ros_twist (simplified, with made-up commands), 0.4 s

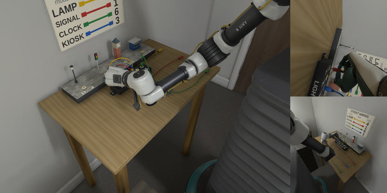R 319 -617 61, -47 -75 -47, 83 -55 5, 1, tips 18 35 106, 19 57 107, 6 45 63, -10 43 56, -22 42 51. Base. Camera 657 44 633, -44 -58 -69, -79 61 -1

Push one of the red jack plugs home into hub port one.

twist: {linear: {x: -0.001, y: 0.000, z: -0.009}, angular: {x: -0.01, y: 0.00, z: 0.00}}
gripper: {position: 0.000}
thumb: {thumb_x: 0.000, thumb_y: 0.000, thumb_z: 0.000}
index: {index_x: 0.000, index_y: 0.000, index_z: 0.000}
middle: {middle_x: 0.000, middle_y: 0.000, middle_z: 0.000}
ring: {ring_x: 0.000, ring_y: 0.000, ring_z: 0.000}
little: {little_x: 0.000, little_y: 0.000, little_z: 0.000}
cmd_vel: {linear: {x: 0.000, y: 0.000}, angular: {z: 0.000}}
